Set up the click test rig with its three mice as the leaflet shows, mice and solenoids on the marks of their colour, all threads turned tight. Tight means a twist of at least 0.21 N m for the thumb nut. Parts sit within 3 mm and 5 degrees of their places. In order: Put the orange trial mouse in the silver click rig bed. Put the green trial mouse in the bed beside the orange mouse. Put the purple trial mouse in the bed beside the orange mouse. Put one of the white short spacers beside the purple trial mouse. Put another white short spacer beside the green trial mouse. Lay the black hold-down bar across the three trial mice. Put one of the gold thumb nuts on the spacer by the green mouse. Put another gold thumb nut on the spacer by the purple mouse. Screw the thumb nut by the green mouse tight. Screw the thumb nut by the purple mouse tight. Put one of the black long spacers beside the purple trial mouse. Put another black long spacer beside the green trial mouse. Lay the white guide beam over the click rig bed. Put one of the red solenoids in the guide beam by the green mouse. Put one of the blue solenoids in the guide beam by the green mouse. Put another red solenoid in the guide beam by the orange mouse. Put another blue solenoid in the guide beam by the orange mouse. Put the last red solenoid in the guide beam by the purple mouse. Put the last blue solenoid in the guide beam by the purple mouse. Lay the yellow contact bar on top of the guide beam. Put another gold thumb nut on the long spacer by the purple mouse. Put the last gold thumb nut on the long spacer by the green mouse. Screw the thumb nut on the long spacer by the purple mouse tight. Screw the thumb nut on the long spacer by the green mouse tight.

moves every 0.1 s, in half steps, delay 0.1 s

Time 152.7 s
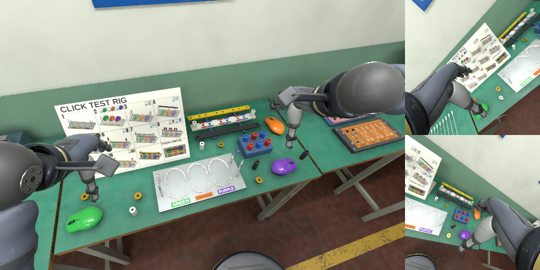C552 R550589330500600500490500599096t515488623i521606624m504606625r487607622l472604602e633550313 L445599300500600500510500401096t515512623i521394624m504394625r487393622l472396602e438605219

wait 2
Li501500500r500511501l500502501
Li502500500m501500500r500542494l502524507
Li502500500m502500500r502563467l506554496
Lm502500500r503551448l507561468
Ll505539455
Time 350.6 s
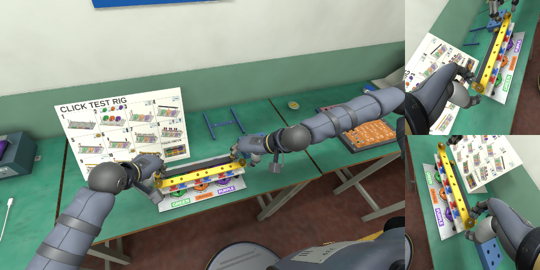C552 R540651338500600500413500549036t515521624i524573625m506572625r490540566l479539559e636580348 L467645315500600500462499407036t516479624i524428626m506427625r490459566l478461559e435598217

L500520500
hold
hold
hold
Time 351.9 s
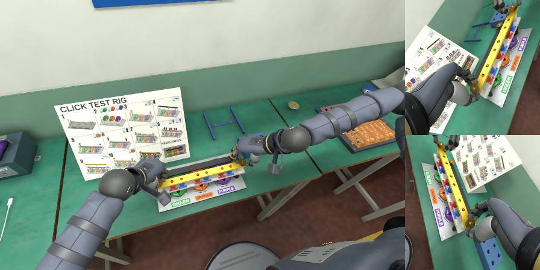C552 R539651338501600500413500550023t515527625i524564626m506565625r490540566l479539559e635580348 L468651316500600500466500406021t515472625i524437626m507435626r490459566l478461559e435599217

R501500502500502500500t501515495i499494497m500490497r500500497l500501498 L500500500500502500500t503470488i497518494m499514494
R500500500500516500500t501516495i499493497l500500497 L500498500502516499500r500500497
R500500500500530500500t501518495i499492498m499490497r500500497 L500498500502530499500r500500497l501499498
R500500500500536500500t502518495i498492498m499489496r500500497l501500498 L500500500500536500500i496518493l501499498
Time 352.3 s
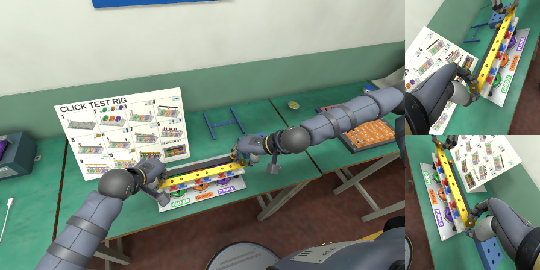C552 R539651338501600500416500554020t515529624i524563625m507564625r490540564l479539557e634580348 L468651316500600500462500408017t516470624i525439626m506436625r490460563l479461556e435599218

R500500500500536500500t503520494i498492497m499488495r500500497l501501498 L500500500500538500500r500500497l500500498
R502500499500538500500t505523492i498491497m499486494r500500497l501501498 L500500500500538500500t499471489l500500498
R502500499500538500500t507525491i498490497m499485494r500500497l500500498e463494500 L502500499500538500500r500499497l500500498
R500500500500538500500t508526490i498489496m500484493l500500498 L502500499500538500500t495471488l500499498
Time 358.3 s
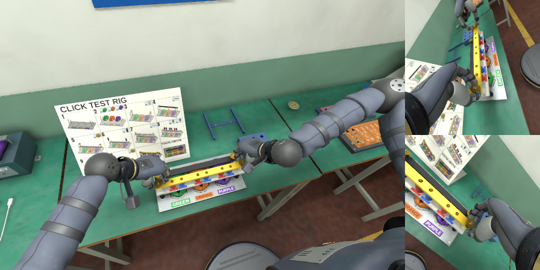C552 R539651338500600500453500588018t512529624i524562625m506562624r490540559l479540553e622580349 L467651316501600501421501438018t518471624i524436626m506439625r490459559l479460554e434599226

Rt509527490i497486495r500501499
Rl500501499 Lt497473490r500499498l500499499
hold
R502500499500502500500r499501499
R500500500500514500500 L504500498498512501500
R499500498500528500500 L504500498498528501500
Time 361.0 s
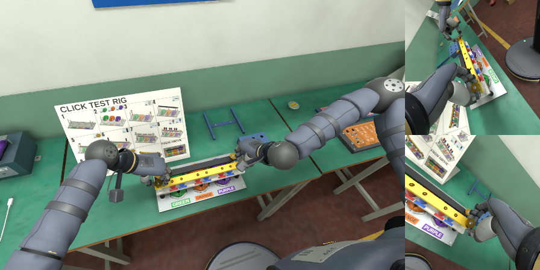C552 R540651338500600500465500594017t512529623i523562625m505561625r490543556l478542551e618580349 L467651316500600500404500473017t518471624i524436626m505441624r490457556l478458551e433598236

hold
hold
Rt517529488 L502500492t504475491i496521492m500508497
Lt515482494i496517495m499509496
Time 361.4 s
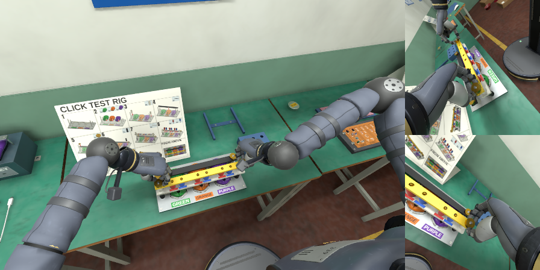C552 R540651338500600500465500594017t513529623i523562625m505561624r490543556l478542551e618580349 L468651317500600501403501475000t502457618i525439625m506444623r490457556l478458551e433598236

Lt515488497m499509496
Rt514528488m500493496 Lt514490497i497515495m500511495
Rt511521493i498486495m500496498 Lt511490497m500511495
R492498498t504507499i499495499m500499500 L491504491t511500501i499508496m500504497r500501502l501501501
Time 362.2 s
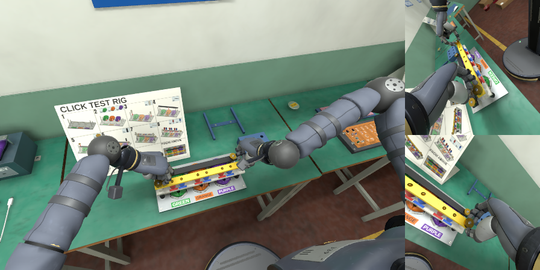C552 R539648338500600500465500594021t514527624i523566626m505561624r490543556l478542551e619578349 L468648316500600500403500476017t509466622i524433625m506434624r490460562l479461555e433597235

R537428500t501493500i500507500m500511501r500499502l501498502e550456486 L471430480t505510501i499496500r500500502l500500502
R557430505t500495500m501511501r500498506l500499503 L460426474t503501500r500500502e504484477
R569434505r500499504l501498505 L451430470t500496500l500500502
R568438504l500499503 L445438466l500500502
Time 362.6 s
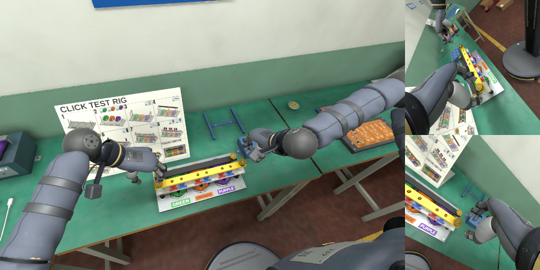C552 R546635338500600500466500594034t515521624i523572626m505570625r490541559l478541553e628571346 L462635312500600501403500476041t515483624i524426625m506427625r490460565l479461558e434596232

R563446502r500500502 L447448465
R548462501l500500502 L458462473
R530476501r500500502 L472474481
R515488503r500500502 L486488492
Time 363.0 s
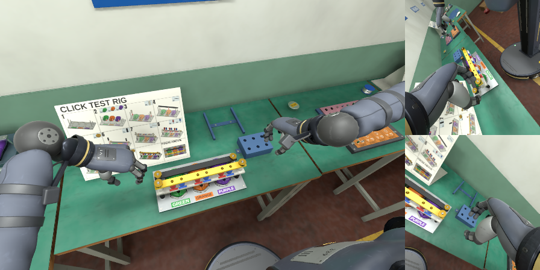C552 R560624338500600500466500594037t515520624i523573626m506573625r490541562l478540556e645567342 L451624305500600501403501476038t515480624i524426625m506427625r490460566l478461559e434594227

Rr500500502l500500502 L495498498
Rr500500502
hold
Rr500499501l501500501
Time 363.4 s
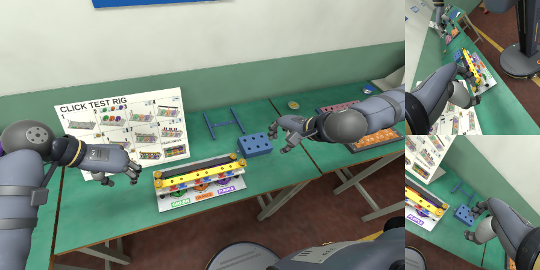C552 R561622339500600500466500594037t515520624i523573626m506573625r490541565l478539559e647567341 L449622304500600501403500476038t515480624i524426625m506427625r490460566l478461560e434594227

Rr500499501
hold
hold
hold
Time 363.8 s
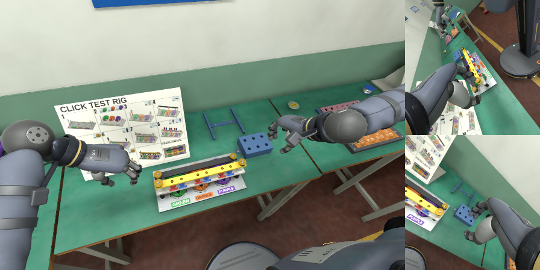C552 R561622339500600500466500594037t515520624i523573626m506573625r490540566l479539560e647567341 L449622304500600500403500476038t515480624i524426625m506427625r490460566l478461560e434594227

hold
hold
hold
hold
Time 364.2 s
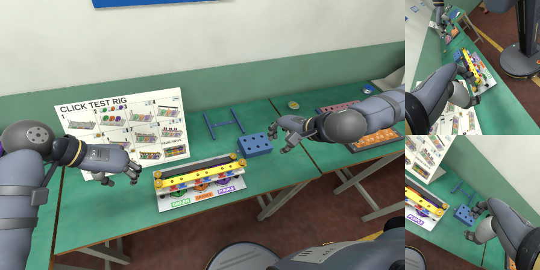C552 R561622339500600500466500594037t515520624i523573626m506573625r490540566l479539560e647567341 L449622304500600500403500476038t515480624i524426625m506427625r490460566l478461560e434594227

done
